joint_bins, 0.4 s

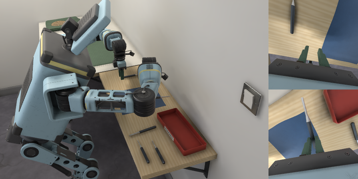R joints 121 30 -86 102 90 -93 84, 499 -108 76, 0 0 -100, -19 -98 0, 13. L joints 121 45 -86 127 91 -93 83, 404 166 77, 0 -1 -100, 1 -100 1, 32. Torso joints 339. Base. Camera 119 -1259 936, 21 81 -55, 96 -28 -5

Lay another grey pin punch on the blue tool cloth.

131 112 126 118 129 129 189 26 126 164 125 105 124 133 71 74 127 128 128 128
